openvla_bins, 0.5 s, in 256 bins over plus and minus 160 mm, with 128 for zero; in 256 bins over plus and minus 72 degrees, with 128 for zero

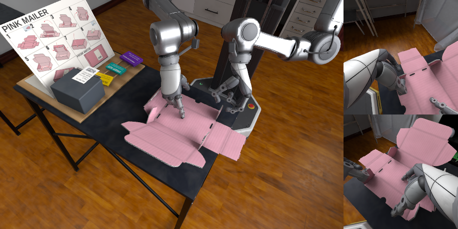R 48 -47 733, 40 45 80, -25 89 -38, 67, tips 9 -6 134, 16 106 136, 6 47 80, -11 44 71. L 165 -29 693, -59 66 46, -74 -67 1, 14, tips 16 -29 122, 18 -72 123, 7 -47 80, -11 -44 71. Base. Camera 1308, 7 -63 -78

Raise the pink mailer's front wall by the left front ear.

128 128 128 128 128 128 178 128 128 128 128 128 128 128 128 128 128 128 128 127 137 138 128 128 128 7 129 124 128 128 133 128 128 128 128 128 128 128 128 128 128
